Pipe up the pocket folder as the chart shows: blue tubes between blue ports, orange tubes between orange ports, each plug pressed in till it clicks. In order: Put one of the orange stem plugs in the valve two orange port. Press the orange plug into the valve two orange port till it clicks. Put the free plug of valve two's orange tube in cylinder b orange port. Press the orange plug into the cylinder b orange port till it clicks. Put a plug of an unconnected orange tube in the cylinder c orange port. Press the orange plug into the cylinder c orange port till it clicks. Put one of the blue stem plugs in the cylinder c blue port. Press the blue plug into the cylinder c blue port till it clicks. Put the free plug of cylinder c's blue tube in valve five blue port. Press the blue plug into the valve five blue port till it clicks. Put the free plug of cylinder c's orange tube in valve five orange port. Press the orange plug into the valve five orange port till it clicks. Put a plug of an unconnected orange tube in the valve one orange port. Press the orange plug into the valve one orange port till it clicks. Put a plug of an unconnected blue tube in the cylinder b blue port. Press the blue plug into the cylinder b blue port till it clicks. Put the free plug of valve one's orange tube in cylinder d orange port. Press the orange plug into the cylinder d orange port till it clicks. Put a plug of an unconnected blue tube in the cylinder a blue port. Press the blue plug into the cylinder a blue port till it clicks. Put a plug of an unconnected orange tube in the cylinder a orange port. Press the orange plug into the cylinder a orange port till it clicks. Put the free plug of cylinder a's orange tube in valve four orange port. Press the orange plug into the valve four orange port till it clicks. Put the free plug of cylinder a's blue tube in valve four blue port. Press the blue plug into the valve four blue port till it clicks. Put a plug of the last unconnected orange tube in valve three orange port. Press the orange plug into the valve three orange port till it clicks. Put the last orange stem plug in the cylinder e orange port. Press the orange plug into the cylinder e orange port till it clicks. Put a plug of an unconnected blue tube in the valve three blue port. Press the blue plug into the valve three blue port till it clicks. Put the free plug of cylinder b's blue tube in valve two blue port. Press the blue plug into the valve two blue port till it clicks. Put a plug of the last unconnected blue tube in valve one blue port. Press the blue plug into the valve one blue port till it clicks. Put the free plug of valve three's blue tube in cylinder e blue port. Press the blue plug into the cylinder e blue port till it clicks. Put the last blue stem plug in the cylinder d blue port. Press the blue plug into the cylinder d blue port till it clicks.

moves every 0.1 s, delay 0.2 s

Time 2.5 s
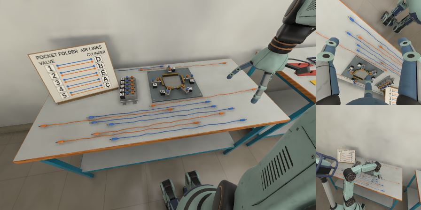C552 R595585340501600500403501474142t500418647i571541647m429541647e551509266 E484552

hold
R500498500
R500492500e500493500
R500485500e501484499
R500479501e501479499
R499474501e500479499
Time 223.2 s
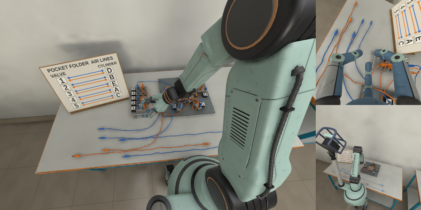C560 R482643322427568494509518598033t500475647i521513647m479512647e539520294 E495560

R461511467475521500500
R461515466475521499500
R460520465475521498500
R459524465476520497500
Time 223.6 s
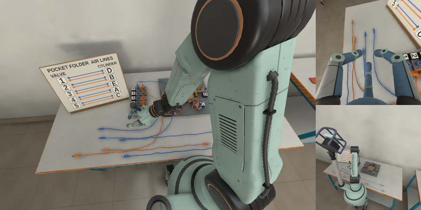C560 R465647308424565495539552576033t500475647i521513647m479512647e528521293 E495560

R459529467477520496500
R461532468479519495500
R462535470482518495500
R465537474485517496500
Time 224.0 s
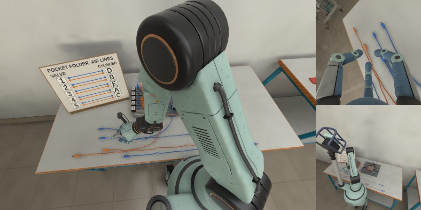C560 R447658293426567494561571537033t500475647i521513647m479512647e509529291 E495560

R473536483489514496500
R481532491492510497500
R490519496496505499500
R497506499
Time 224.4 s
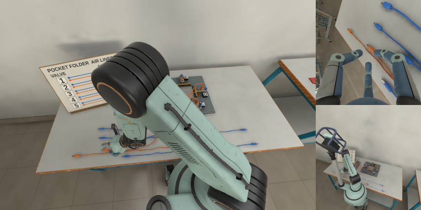C560 R433674284429570497570571506033t500475647i521513647m479512647e489542286 E495560

hold
hold
R494504501500500500500
R488508501
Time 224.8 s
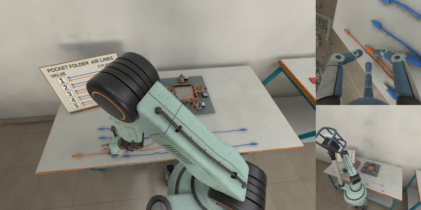C560 R432677283429571497570571503033t500475647i521513647m479512647e485546286 E495560

R487510500500501500500
R489510500t500507500i495497500m505497500
R492509500t500513500i490494500m511494500
R497507500i490494500m511494500
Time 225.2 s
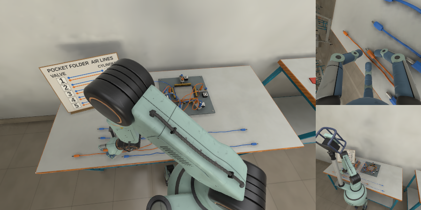C560 R427681284429570498570571502033t500476647i521513647m479512647e483549285 E495560

R499504500t500505498i494496498m506496498
R500503500t500502500i496498500m504498500
R500502500t500506497i493496496m507496496
Rt500512495i487493492m514492492
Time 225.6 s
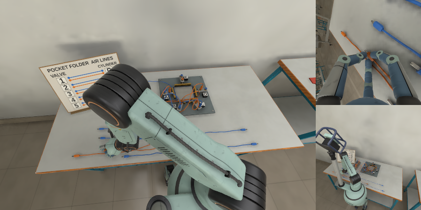C560 R425683284429570498570571502011t500487646i512507646m488507646e480552285 E495560

Rt500516491i481490487m520489486
Rt500510495i483492490m517492489
Rt500505497i486495492m514495492
hold
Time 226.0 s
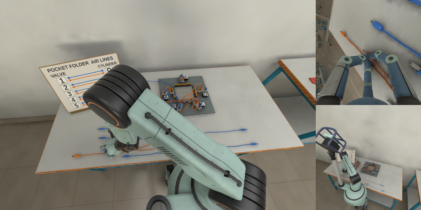C560 R425684284429570498570571502001t500495643i510503645m490503645e480553285 E495560

Ri487495493
Rt500504498m513495493
hold
Rm513496493
hold
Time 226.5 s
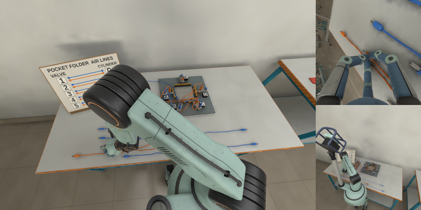C560 R425684284429570498570571502001t500495643i510503645m490503645e480553285 E495560

R500497500t500508495i483493489m518493489
R500492500t500509495i482493489
R500488500
R500485500
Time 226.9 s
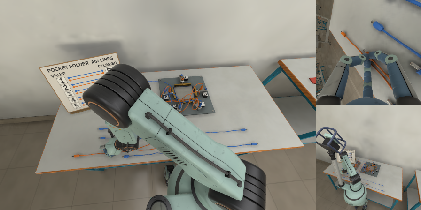C560 R426683284429570498570571502001t500495643i510503645m490503645e481552285 E495560

R500488500
hold
hold
hold
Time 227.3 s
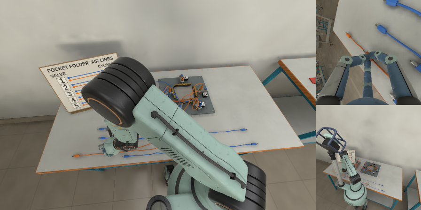C560 R425678284429570498570571502001t500496643i510503645m490503645e483547284 E495560

hold
R506490501500500499500
R513480504500500497500
R524473512500500490500
R533472518500499483500
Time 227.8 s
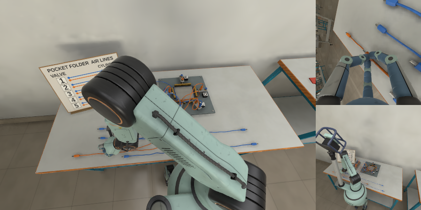C560 R427676284430571498571570502001t500496643i510503645m490503645e485545284 E495560

R533476518500499481500
R528483516500500482500
R521488513501500484500
R515491510501500488500
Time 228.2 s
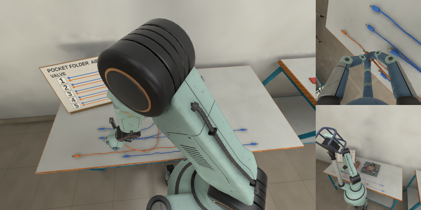C560 R439665290445584497584555503001t500496643i510503645m490503645e498530281 E495560

R510494507501500491500
R509496506501500492500
R508495505500499492500
R510495506500499492500
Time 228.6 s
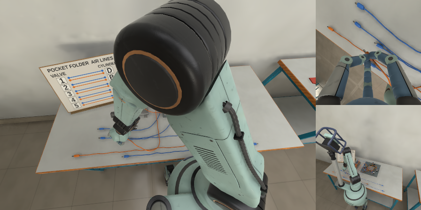C560 R447661294462592498592538503001t500496643i510503645m490503645e505524279 E495560

R513495508500500490500
R515493509500500487500
R521490514501499480500
R528487520501499474500
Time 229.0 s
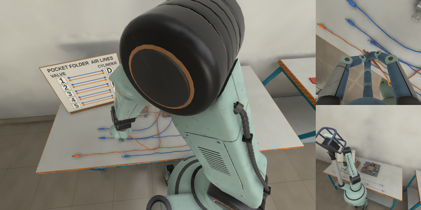C560 R452659297473596497596527504001t500496643i510503645m490503645e507522278 E495560

R532486525502500470500
R534486527502499468500
R534486529502499467500
R535487530502499468500
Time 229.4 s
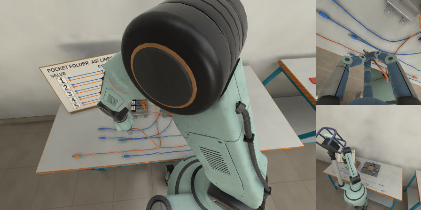C560 R464653305508600498600492505001t500496643i510503645m490503645e506523279 E495560

R538487533501499468500
R539488535501499468500
R538489535501499473500
R535490535500498479500
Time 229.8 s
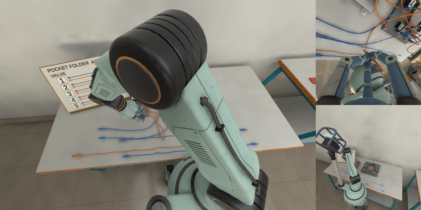C560 R482647319553585499585447505001t500496643i510503645m490503645e500531285 E495560

R525494541500493487500
R512498548500486495500
R508499555500478499500
R507500558500472500500i482492488
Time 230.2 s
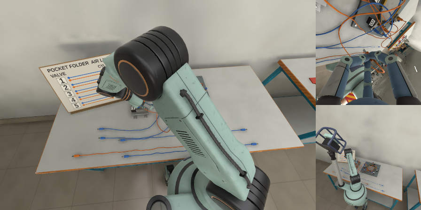C560 R497642335576565503565424508001t500496643i510503645m490503645e498540294 E495560

R505500559500468500500
R501500557500467500500
R485502549500468500500
R467505537500470500500
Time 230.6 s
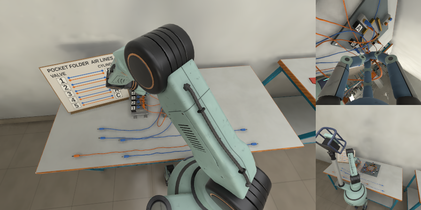C560 R500641361570564531556424531001t500496643i510503645m490503645e501540298 E495560

R452510516500476500500
R446516496500484500500
R457528489500491500500i482492489m519492488
R475538493
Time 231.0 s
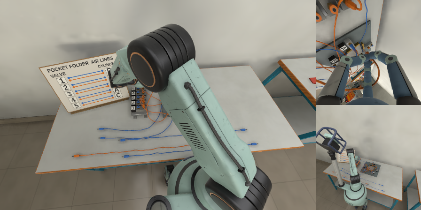C560 R488643378552564557539423551001t500496643i510503645m490503645e500542299 E495560

R489538497
R497531499
R500517499
R501507499
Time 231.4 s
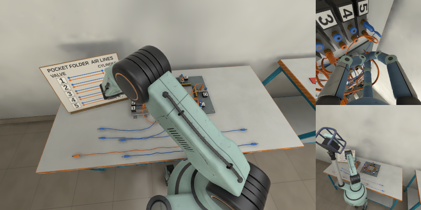C560 R475657375548564561535423554001t500496643i510503645m490503645e491553299 E495560

R501501500
hold
hold
hold
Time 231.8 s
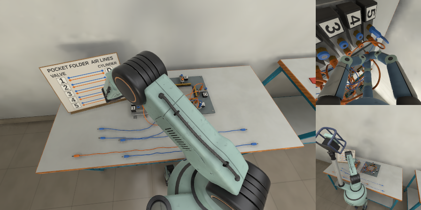C560 R475661375547564561535423554001t500496643i510503645m490503645e490556301 E495560

R498503500499500501500
R496507500
R498507501
R501504502
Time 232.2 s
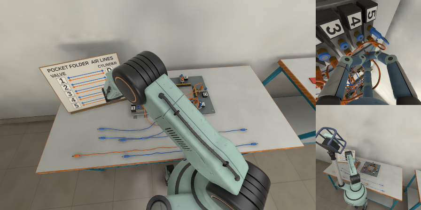C560 R474662375547565560536424554001t500496643i510503645m490503645e490556301 E495560

R503502502
R504503502
R502502500
R499501498
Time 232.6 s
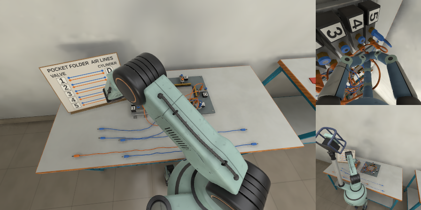C560 R475664376546565560536424554001t500496643i510503645m490503645e489558301 E495560

R498501499
R498501501
R499500502
R501500502
